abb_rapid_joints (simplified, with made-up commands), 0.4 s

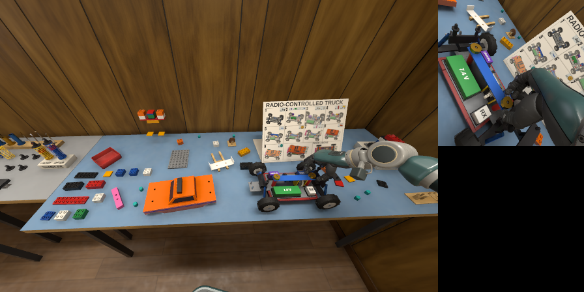R joints 92 72 -99 99 106 -47 -27, 545 -271 934, 2 2 -100, 69 72 3, 29, tips 15 25 124, 24 68 125, 6 69 125, -10 41 63, -22 40 56. Torso joints 666. Base. Camera 134 12 1394, 72 16 -67, 21 -98 0
MoveAbsJ [91.8,71.9,-98.8,98.6,105.8,-46.8,-26.9], v10, fine, tool0;
g_MoveTo 28.7;
Set_thumb [14.7,24.8,124.4];
Set_index [23.6,68.3,125.3];
Set_middle [6.3,68.8,124.8];
Set_ring [-9.8,41.2,62.8];
Set_little [-22.0,40.0,56.3];
Set_torso [666.4];
Set_base [0.0,0.0,0.0];

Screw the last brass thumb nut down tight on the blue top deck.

MoveAbsJ [86.0,60.2,-90.5,76.9,126.7,-75.5,-78.5], v300, fine, tool0;
g_MoveTo 29.0;
Set_thumb [14.4,24.9,124.5];
Set_index [23.5,67.5,125.4];
Set_middle [6.6,69.0,124.8];
Set_ring [-9.8,41.0,65.7];
Set_little [-20.9,39.9,58.7];
